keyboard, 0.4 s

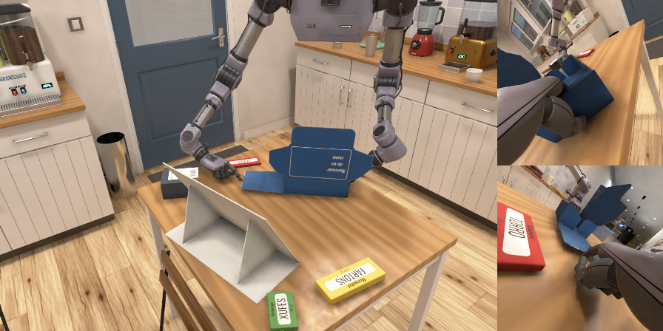R -122 820 1259, 31 94 -17, 80 -35 -49, 0, tips 33 78 94, 26 110 121, 5 40 64, -11 37 58, -27 36 55. L 356 789 1178, -21 98 5, 96 22 -19, 3, tips 15 -44 120, 22 -62 124, 5 -62 124, -12 -62 121, -32 -64 109. Base. Camera 810, -2 51 86, 100 4 0

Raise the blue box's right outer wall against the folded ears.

R> d20 r2 s1 k1 l1 L> x3
